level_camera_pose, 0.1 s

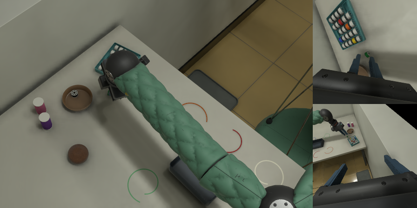R 186 826 1126, -62 64 -45, -64 -8 77, 110. L -77 1084 675, -20 93 30, 34 35 -87, 27. Camera 1135, 5 87 50, 100 -5 0
R546706532438564455436492577110 L481771419480593530534535413027

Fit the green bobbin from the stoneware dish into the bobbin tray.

R546707532438564455436492577110 L481771419488593535545537419027
